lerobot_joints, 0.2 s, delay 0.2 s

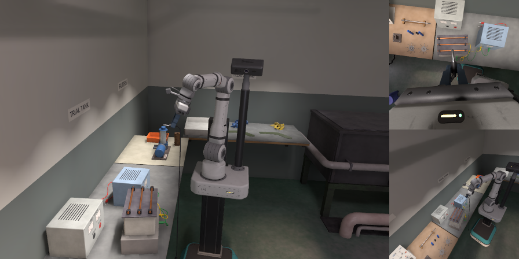R joints 22 -15 103 -17 78 51, 364 -190 621, 12 -36 -93, -95 -32 0, 13. Torso joints 608. Base. Camera 1695 119 1048, -94 -14 -31, -16 99 4
{"j1.pos": 21.8, "j2.pos": -15.4, "j3.pos": 102.9, "j4.pos": -17.0, "j5.pos": 78.2, "j6.pos": 50.6, "grip.pos": 12, "t1.pos": 608.3, "forward.pos": 0.0, "left.pos": 0.0, "turn_left.pos": 0.0}

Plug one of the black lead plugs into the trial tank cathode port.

{"j1.pos": 19.1, "j2.pos": -14.1, "j3.pos": 84.9, "j4.pos": -21.3, "j5.pos": 90.3, "j6.pos": 46.3, "grip.pos": 0, "t1.pos": 608.3, "forward.pos": 0.0, "left.pos": 0.0, "turn_left.pos": 0.0}
